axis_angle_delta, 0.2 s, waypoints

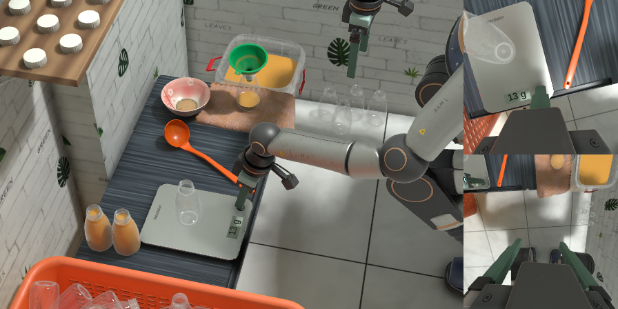R 342 59 558, 0 0 -100, 0 -100 0, 80. L 502 334 317, 24 1 -97, -3 -100 -2, 0. Camera 105 1316 1647, 26 -62 -74, -93 -38 -1

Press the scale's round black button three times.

right position: 0.0 0.0 0.0
left position: -0.1 0.1 -0.6; rotation: -0.65 -0.07 0.76 0.1; gripper: 0.0
